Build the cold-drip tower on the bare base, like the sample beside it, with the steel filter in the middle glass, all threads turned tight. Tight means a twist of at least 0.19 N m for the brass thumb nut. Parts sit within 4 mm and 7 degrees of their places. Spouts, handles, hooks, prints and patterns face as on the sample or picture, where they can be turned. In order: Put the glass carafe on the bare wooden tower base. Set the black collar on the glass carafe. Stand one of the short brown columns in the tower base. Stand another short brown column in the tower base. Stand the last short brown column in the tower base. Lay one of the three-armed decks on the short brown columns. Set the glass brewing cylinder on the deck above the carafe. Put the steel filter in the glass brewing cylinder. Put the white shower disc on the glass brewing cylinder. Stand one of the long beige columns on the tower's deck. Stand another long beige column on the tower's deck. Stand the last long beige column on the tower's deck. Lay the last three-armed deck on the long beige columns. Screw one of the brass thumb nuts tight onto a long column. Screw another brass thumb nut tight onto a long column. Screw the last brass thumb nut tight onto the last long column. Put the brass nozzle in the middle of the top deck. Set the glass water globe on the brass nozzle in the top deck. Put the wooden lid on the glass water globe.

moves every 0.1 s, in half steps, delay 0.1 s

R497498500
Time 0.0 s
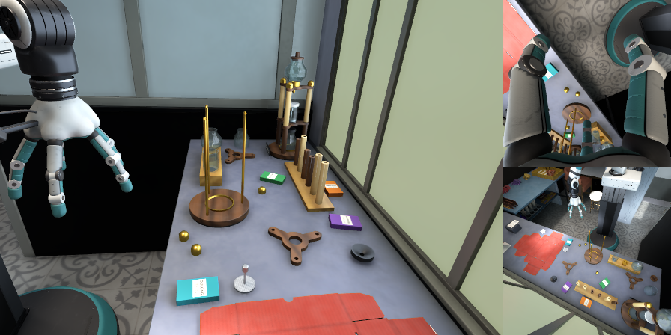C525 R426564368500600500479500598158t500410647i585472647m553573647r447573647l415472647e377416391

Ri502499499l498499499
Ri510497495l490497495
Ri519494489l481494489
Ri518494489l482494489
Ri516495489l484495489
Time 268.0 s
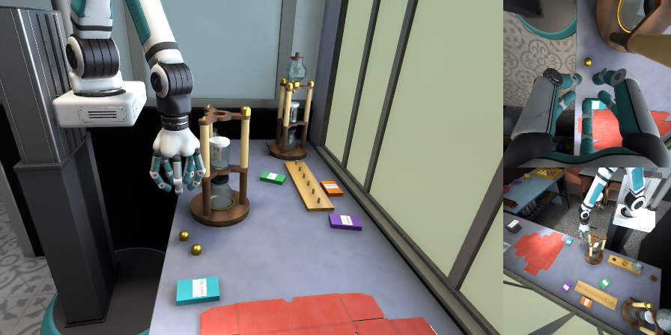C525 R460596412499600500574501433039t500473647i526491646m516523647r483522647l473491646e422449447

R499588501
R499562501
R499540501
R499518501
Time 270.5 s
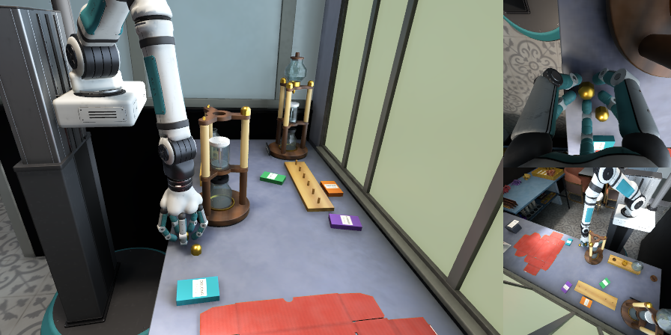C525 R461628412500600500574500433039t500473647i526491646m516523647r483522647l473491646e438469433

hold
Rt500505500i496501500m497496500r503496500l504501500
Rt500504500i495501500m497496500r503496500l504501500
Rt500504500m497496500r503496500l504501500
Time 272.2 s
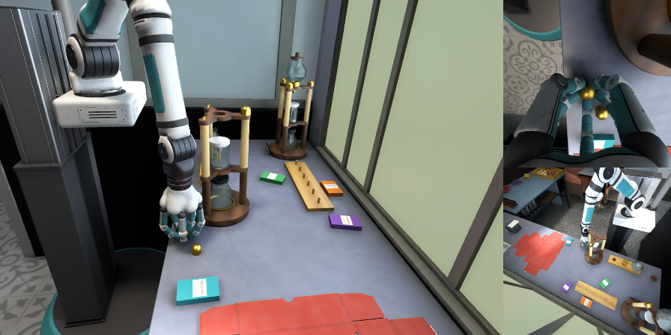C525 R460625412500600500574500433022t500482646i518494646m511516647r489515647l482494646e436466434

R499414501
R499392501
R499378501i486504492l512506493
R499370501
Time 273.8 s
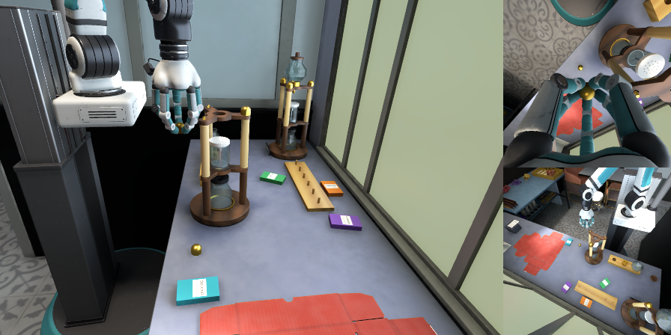C525 R462551420501600500600499509021t500481646i518494646m511515647r489515647l482494646e394435474

R507468534500430500500
R508472536500430500500
R508474539501430501500
R506478540501430501500
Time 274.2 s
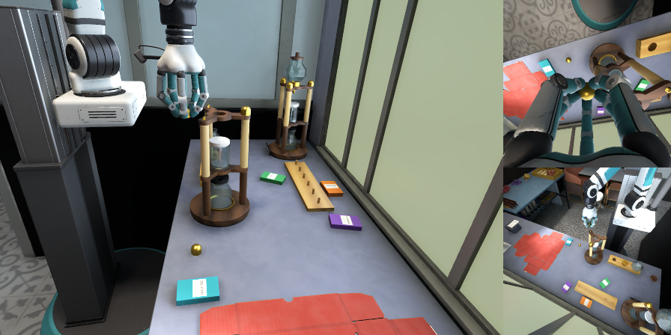C525 R463546427500600500585500552021t500481647i518494646m511515647r489515647l482494646e390434477

R509480540500430500500
R508482541500430500500
R508482541500430500500
R508484541500430500500
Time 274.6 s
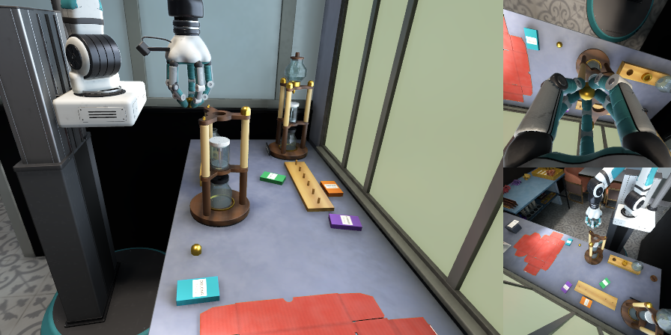C525 R465541437500600499542501591021t500481647i518494646m511515647r489515647l482494646e385434481

R508484541500430500500
R509484543500430500500
R509484543500428500500
R509482543501428501500
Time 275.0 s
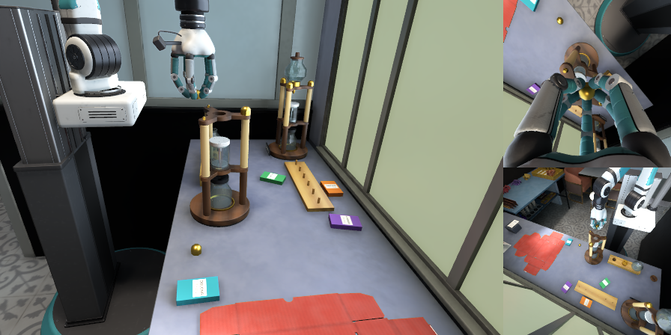C525 R467538446500600499491501600021t500481647i518494646m511515647r489515647l482494646e381434482

R509482546501430501500
R512484549501430499500
R512488552501430499500
R509500551500434500500
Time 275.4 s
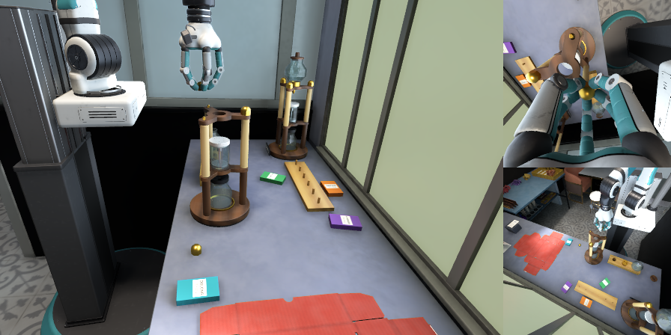C525 R470535457500600499442501582021t500481647i518494646m511515647r489515647l482494646e378435482

R509516549501436501500
R508534536501444501500t500513493i487503493m489485490r511486490l510505495
R506544519500454500500
R501542507501470499500
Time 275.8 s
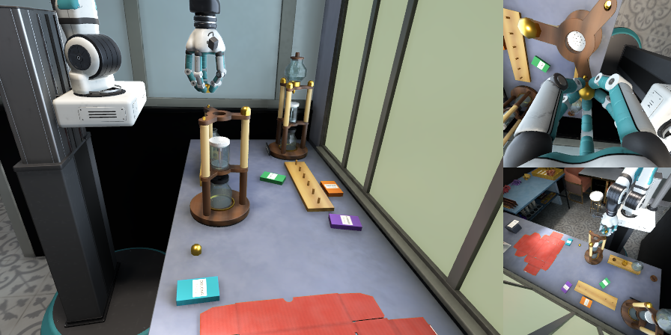C525 R471540464500600499416500554021t500481646i518494646m511515647r489515647l482494646e380434481

R499532501501482499500
R499518499
hold
hold
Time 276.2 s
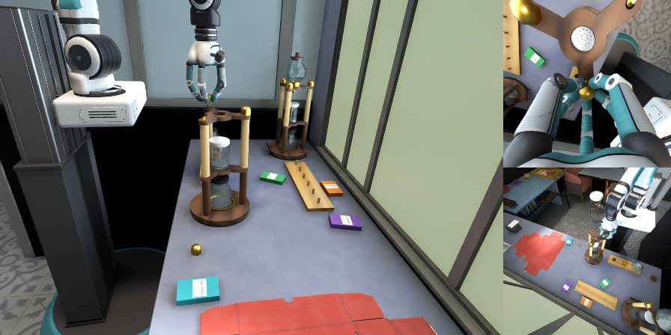C525 R471546465500600499410501544021t500481646i518494646m511515647r489515646l482494646e383434481

hold
hold
hold
R500498497
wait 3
R499500499
R500502497
R500504497
R500506497
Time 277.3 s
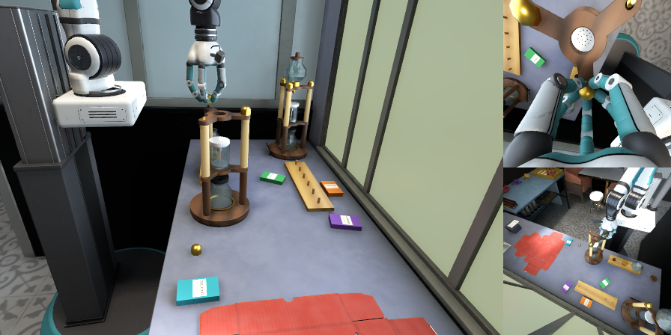C525 R472546465500600499410501544021t500481646i518494646m511515647r489515646l482494646e384434481

R500506497
R500506497
R499506499
R499508499
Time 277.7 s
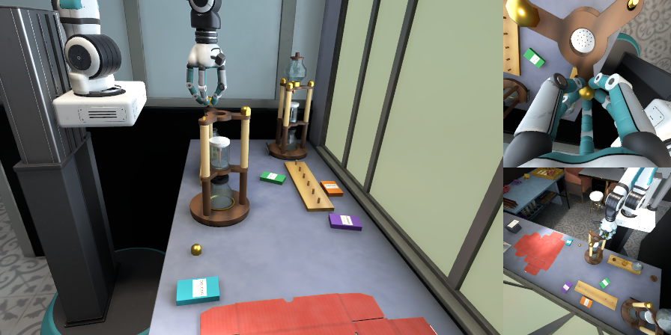C525 R472548464500600499410501544021t500481646i518494646m511515647r489515646l482494646e385434480

R499508499
R499508499t500514493i488502494m489484490r511485490
hold
R499498499
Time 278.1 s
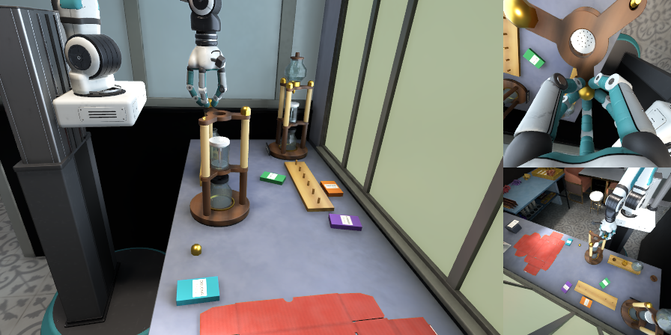C525 R472549464501600499410501544021t500481646i517494646m511515647r489515646l482494646e385434480

hold
hold
hold
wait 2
R499500499500544500500t500516492i486503493m487483488r513483488l512506494
